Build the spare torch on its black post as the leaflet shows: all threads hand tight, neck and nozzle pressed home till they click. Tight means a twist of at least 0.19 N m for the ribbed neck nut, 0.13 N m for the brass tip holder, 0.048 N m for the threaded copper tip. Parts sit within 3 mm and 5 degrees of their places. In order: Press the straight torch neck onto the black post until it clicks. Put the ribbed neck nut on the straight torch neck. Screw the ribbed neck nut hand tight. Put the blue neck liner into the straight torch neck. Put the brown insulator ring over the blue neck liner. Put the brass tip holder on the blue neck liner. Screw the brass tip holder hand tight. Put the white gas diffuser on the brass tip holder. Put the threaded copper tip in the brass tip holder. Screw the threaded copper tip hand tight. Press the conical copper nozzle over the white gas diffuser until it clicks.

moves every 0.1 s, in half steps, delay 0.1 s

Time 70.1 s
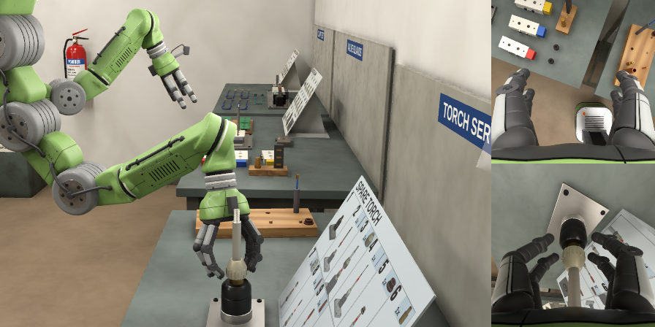C515 R495613501517595472586500551056t518464646i518536647m482534647r482466647e417584534 L453561688544589514531500405126t518574647i518426647m482426647r482574647e375554649

R487500486500412500500e467516487
R489500485500412500500e475510485
R490498485500412500500e486502480
R492498484500410500500
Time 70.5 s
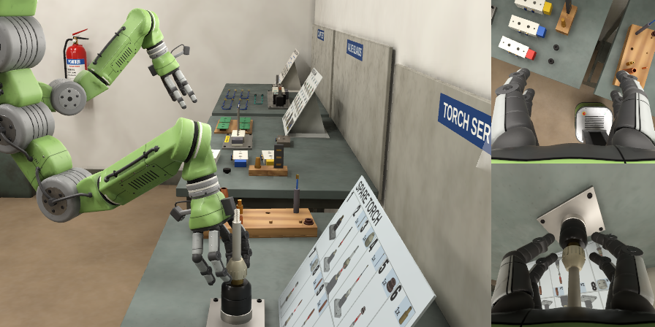C515 R493613499530595487540500592055t518465646i518536647m482535647r482465647e410587531 L453561688544589514531500405126t518574647i518426647m482426647r482574647e375554649

R497498484500410500500
R499498483499412498500i500499500
R501498484499412498500
R503498483500412500500
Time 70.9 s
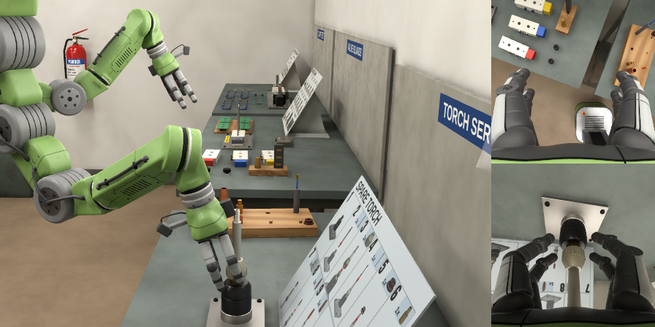C515 R493613496532594507478500598055t518465646i518536647m482535647r482465647e411585526 L453561688544589514531500405126t518574647i518426647m482426647r482574647e375554649

R507498486500410500500
R509498487500410500500
R510498489499412498500
R511498490499412498500
